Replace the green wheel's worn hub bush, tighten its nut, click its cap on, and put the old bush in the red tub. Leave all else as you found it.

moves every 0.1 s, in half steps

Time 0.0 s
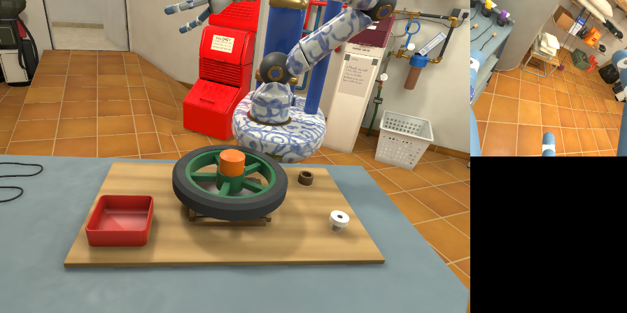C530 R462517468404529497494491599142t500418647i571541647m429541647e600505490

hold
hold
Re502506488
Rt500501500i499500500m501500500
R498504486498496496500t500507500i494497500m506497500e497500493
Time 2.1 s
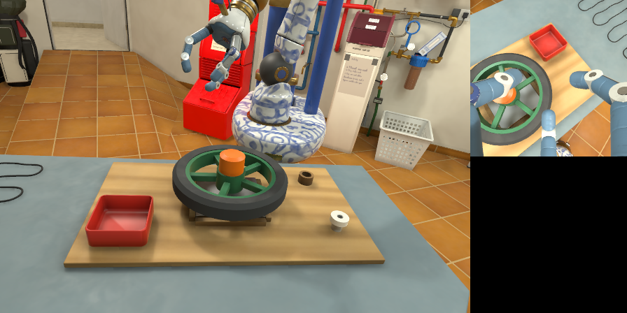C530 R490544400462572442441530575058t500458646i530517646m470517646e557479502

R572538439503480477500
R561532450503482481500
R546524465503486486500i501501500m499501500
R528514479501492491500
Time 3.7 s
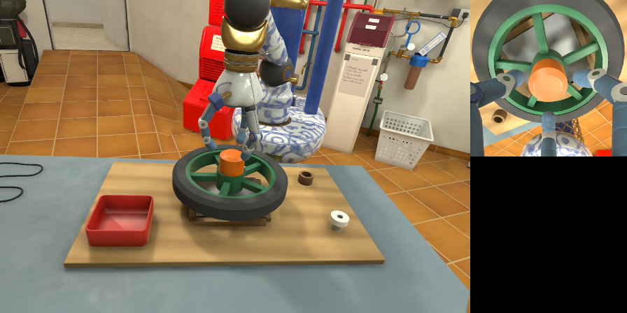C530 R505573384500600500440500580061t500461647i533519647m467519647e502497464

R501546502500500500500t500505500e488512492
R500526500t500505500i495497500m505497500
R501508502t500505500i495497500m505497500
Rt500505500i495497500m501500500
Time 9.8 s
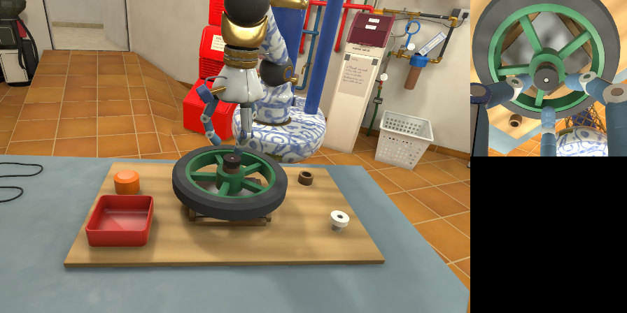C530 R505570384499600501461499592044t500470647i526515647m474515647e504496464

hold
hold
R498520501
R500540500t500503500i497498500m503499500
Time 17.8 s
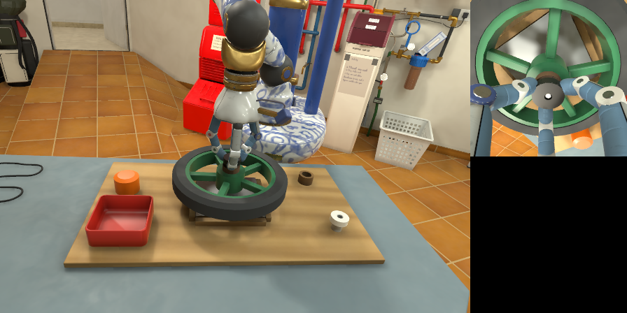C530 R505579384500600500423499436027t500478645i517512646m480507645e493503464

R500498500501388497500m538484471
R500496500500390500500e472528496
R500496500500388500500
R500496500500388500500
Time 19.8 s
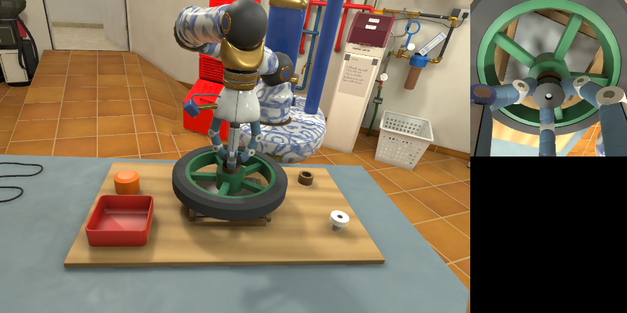C530 R505579384500600500502499600029t500478645i518513646m479509646e475531458

R498498501498492501500t500499500i501500500m500501500
R498498501498524501500t500499499i502500499m500501499
R498500501500564500500t500499500i502500499m500501499e503488503
R500500500500594500500t500495500i506503500m496503499
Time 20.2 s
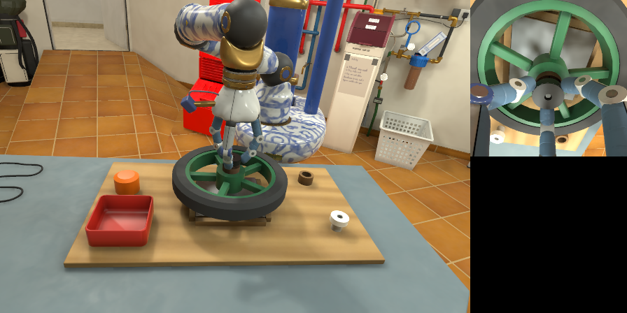C530 R505579384500600500531500595034t500475645i520513646m477511646e475530459

R500500500500608500500t500491501i508504500m493505500e507480506
R502498499500612500500t500493501i507503500m493506500
R502500499500610500500t500497501m497504501e509476505
R501500502500610500500
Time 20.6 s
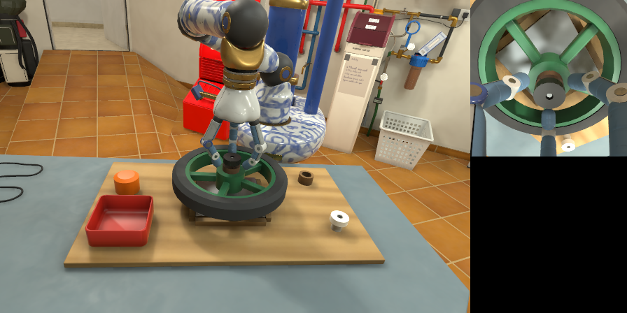C530 R505579384500600500591500541050t500467646i528517646m471517646e477525460

R500500500500612500500m501500500e511476506
R500498500500610500500
R500498500500610500500e513474505
R500498500500612500500t500499500
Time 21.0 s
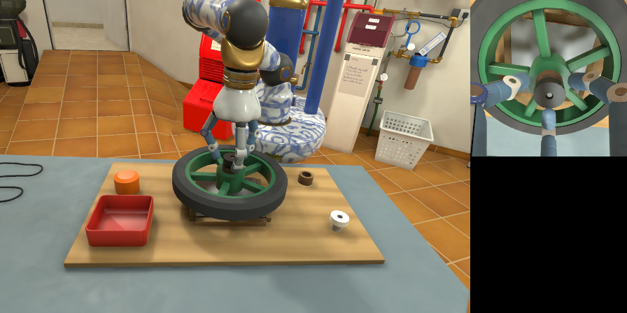C530 R505579384500600500592500461050t500468646i528517646m471517646e480519461

R500500500500612500500e515474505
R500500500500612500500
R500500500500610500500
R500498500500610500500e519474505
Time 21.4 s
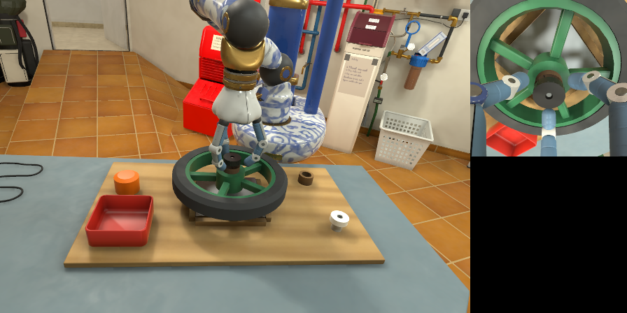C530 R505579384499600500533500405050t500467646i528517646m471517646e484513462

R500498500500610500500
R500500500500612500500e522474506
R501500502500612500500
R501498502500610500500e524476505
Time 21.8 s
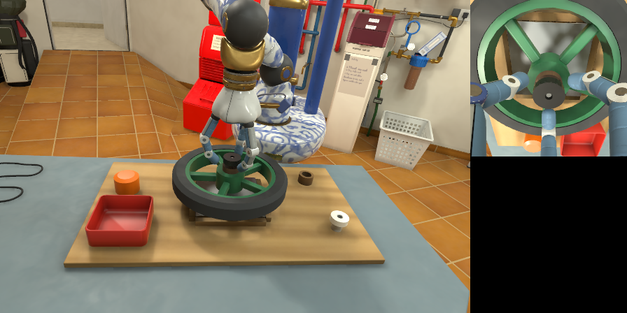C530 R505579384500600500452500413050t500467646i528517646m471517646e489507463

R500498500498612501500
R500500500500612500500t500503500i499498500m502499500e527478502
R500500500500610500500t500505500i497497500m504498500
R500500500500610500500e526480500
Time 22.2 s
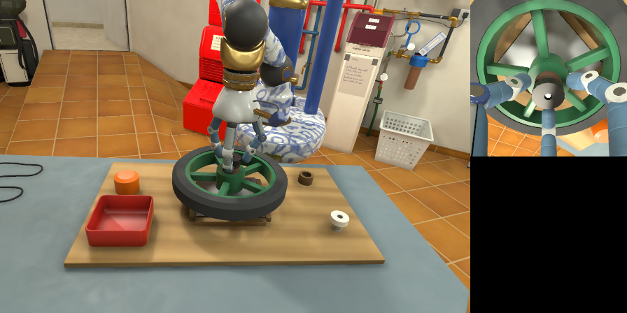C530 R505579384500600500406500467046t500469646i527516646m473516646e495502463

R500498500501610502500t500505500i496498500m503498500
R500498500501604502500t500505500i496498500m503498500
R500500500500564500500t500505500i496498500m503498500e513490501
R500500500500522500500t500505500i496498500m503498500
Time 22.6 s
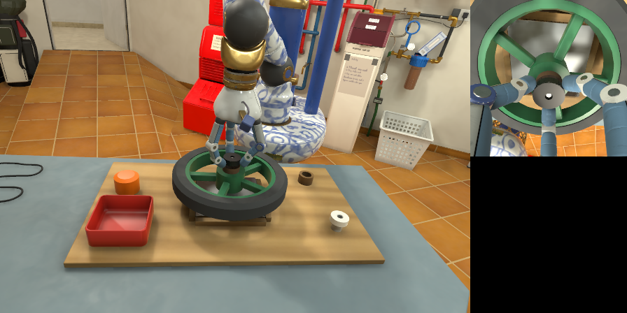C530 R505579384500600500407500536035t500476647i522513646m477513646e500499463

R498500501t500505500i496498500m503498500
Rt500500499i496498500m503498500
R498500501498492501500t500499499i501500500m504498500
R498500501500454500500t500503499i498499499m501500500
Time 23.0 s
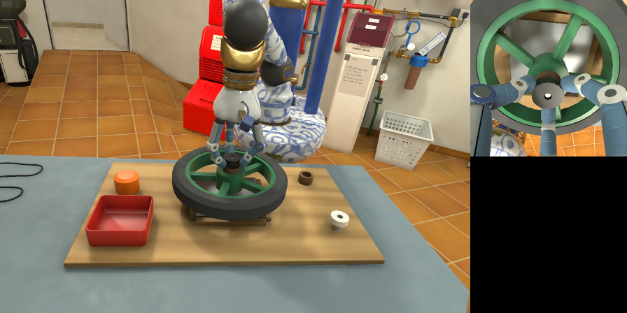C530 R505579384500600500405500530032t500475647i521512647m480511647e500499463

R500500500500412500500t500516494i485491492m514492493e475516502
R500500500499392498500t500525489i474485484m524486485
R498498501499388498500t500530483i467480476m533481475
R498498501500388500500t500532481i465479473m535480472e470524500
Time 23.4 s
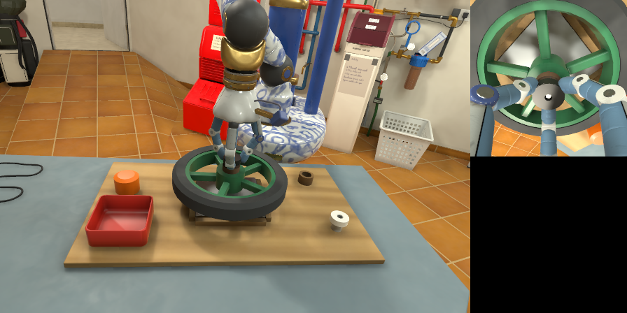C530 R505579384500600500412500453027t500479646i518510645m481511646e495502463

R498498501500388500500t500533480i464479471m537479471
R498498501500388500500t500532480
R498498501500390500500m536478471e473526498
R497496499500390500500
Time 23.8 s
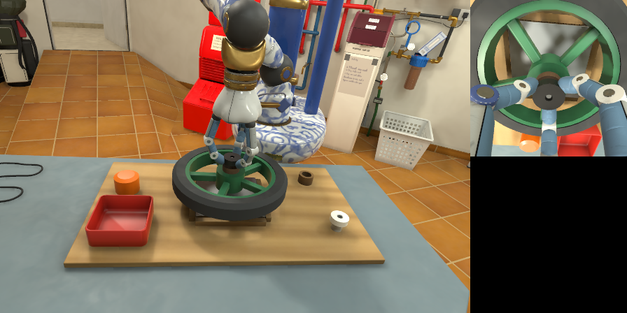C530 R505579384500600500475500403027t500479646i519510645m481512645e489507463

R497496499500388500500e472530496
R497498499500388500500
R497496499500390500500
R497496499500388500500i463481472e479530496
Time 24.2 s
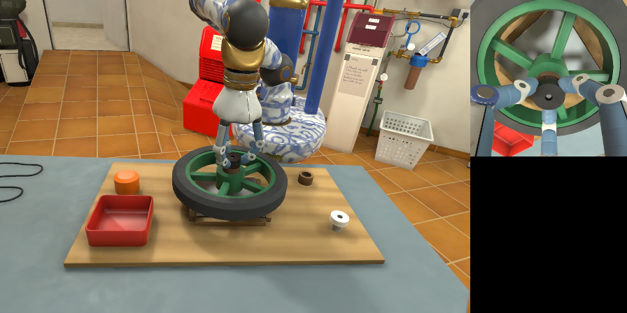C530 R505579384500600500555500416027t500479646i519510645m481512645e484513463

R497496499500388500500
R499496498500390500500
R499496498500390500500e484530494
R499496498500388500500
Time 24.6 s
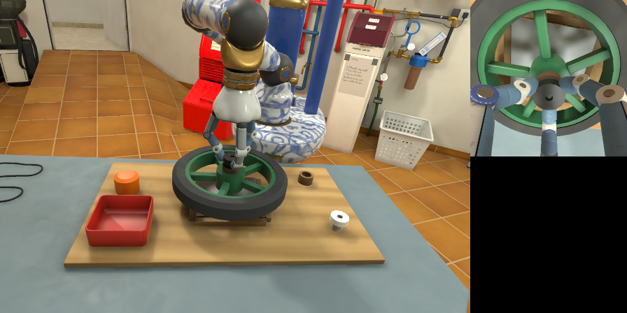C530 R505579384500600500599500485027t500479646i519510645m481512645e479520461

R499496498500386500500
R501496497500390500500t500531481i463480471m535476470e488526492
R500496500500388500500
R500496500500388500500e491526493
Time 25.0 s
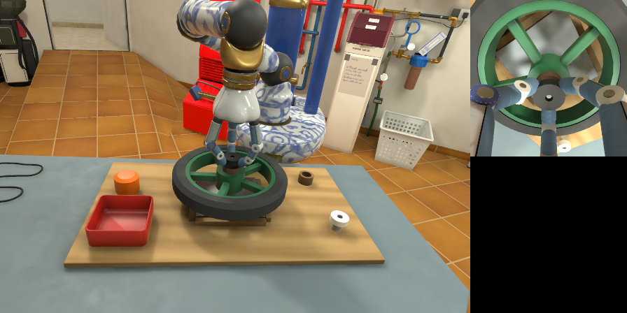C530 R505579384500600500584500554027t500480646i518511645m481511646e477525460

R502496499500388500500
R502496499500388500500e494524492
R502496499500394500500t500524487i471484481m529482480
R500496500500422500500t500509496i489494495m511493495
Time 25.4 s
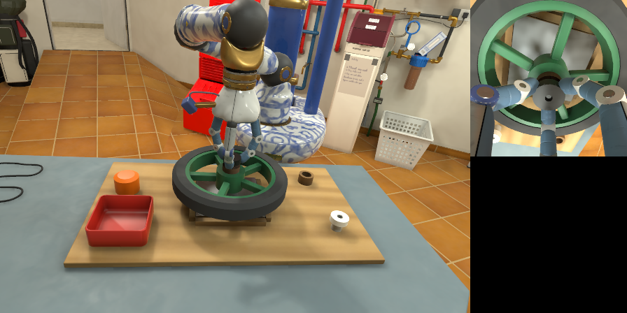C530 R505579384500600500510500599027t500479646i518511646m480511646e475531458

R501496502500456500500t500499500i501500500m500500501
R501496502500492500500t500499500i501500500m499500500
R501498502500524500500t500499500i501500500m499501500e498502501
R500500500500564500500t500499499i501501499m499501499
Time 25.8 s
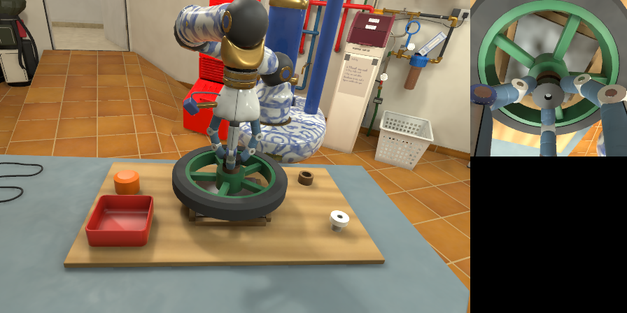C530 R505579384500600500513500599033t500476646i521512646m478512646e475531458

R500500500500594500500t500495500i505503500m496503500
R501498502500608500500t500492500i508505500m493504500e507478506
R500498500500612500500m494504500
R499500498500612500500t500496500m497502500e509478505
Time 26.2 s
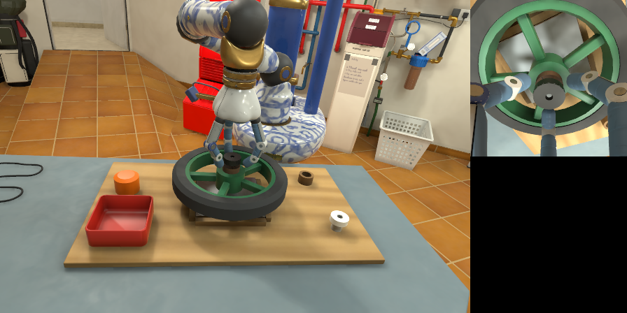C530 R505579384500600500574500567047t500469646i527516646m472516646e477526460

R500500500500610500500
R500500500500612500500e509476507
R501500502500612500500
R500498500500612500500e514474507
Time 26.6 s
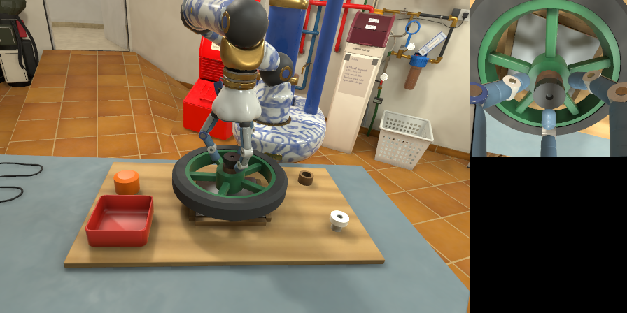C530 R505579384500600500598500480050t500468646i529517646m471517646e479521461

R500498500500610500500
R500500500500612500500e516474506
R500500500500610500500
R500498500500610500500e518474506
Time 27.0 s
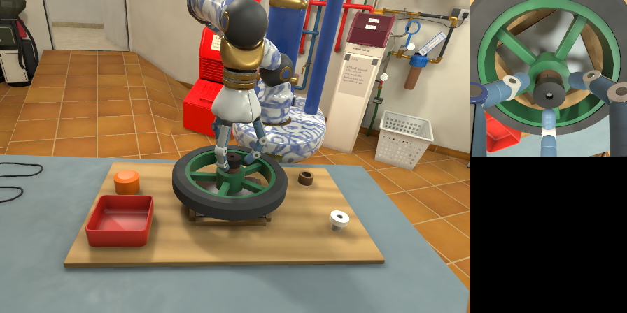C530 R505579384500600500551500414050t500468646i529517646m471517646e483515462

R500498500500610500500
R500500500500610500500e521474504
R500500500500612500500
R501498502500612500500e523474503
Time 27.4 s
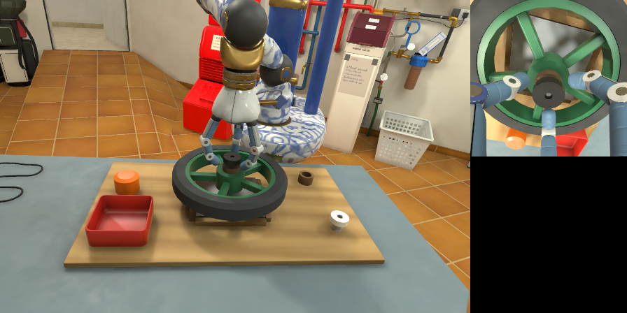C530 R505579384500600500471500404050t500468646i529517646m471517646e487509463

R501498502500612500500
R500500500500610500500e524476501
R500500500501610502500t500502500i498499500m502499500
R500500500501610502500t500504500i496498500m504498500e526478500
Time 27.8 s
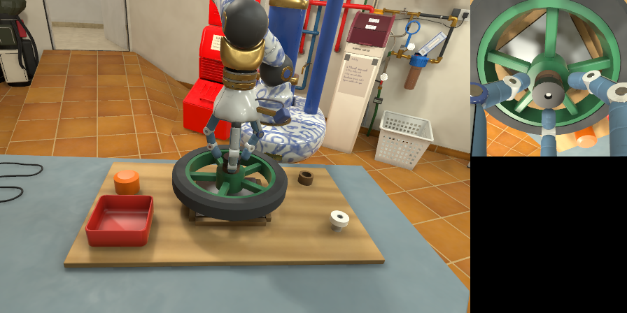C530 R505579384500600501410500457048t500469646i528516646m472516646e493503463

R500498500498610501500m504498500
R500498500498610501500t500504500i497498500m504498500
R500498500500604500500t500504500i497498500m504498500e525486498
R500500500500566500500t500504500i497498500m504498500
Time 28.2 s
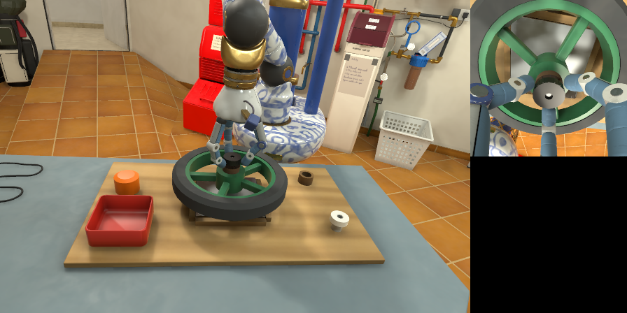C530 R505579384500600500405500532038t500474646i524514646m477514646e499499463

Rt500504500i497498500m504498500
Rt500504500i497498500m504497500
Rt500499500i497498500m504497500
R500500500500492500500i497498500m499500500
